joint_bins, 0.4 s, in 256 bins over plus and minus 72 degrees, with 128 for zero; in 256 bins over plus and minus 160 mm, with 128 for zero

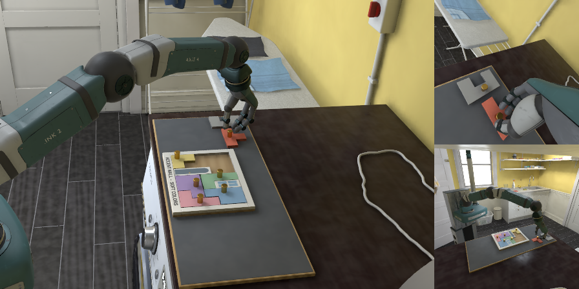R joints -10 62 40 60 19, 763 149 1094, -33 14 -93, 93 -10 -34, 19, tips 15 30 124, 24 64 125, 6 64 125. Torso joints 759. Base. Camera -24 -808 1809, 52 67 -53, 81 -58 5

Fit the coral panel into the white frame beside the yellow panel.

128 129 131 125 128 20 128 132 128 128 123 128 128 122 128 128 128 128 128
